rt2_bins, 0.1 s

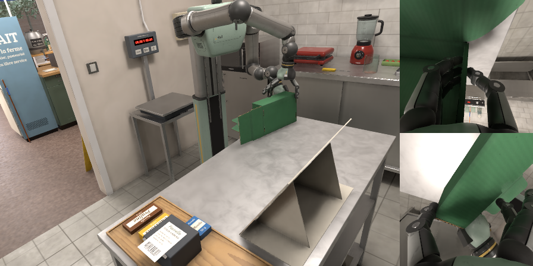R 472 85 1025, -6 -8 -100, -74 -67 9, 113, tips 0 -65 145, 23 102 129, 0 66 147, -23 102 129. L 468 139 922, 59 -2 -81, 0 100 -2, 4, tips 0 8 144, 23 -14 147, 0 -15 147, -23 -16 146. Base. Camera 1393 -991 1516, -78 45 -44, 55 83 -11

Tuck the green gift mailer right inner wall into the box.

0 129 128 128 128 128 128 68 128 128 128 128 128 128 128 128 128 128 128 128 124 128 128 128 128 128 255 128 128 128 128 128 128 128 128 128 128 128 128 128 128 128
